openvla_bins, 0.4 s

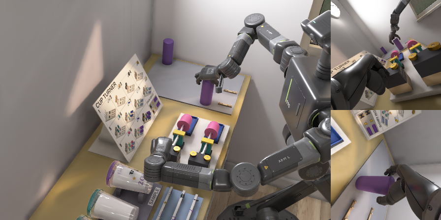R 206 -126 1926, 15 36 92, -92 -29 26, 72, tips 15 3 124, 24 91 126, 6 90 125, -10 40 66, -21 40 59. L 9 164 1562, 8 31 95, -16 94 -30, 0, tips 21 -44 80, 17 -51 125, 6 -43 75, -10 -40 67, -22 -39 60. Base. Camera 2029, 6 -77 -63

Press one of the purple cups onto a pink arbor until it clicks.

128 128 128 128 128 128 102 128 134 128 128 119 128 128 121 128 128 128 128 128 128 128 128 128 128 128 128 128 0 128 128 128 128 128 128 128 128 128 128 128 128 128 128 128 128 128 128
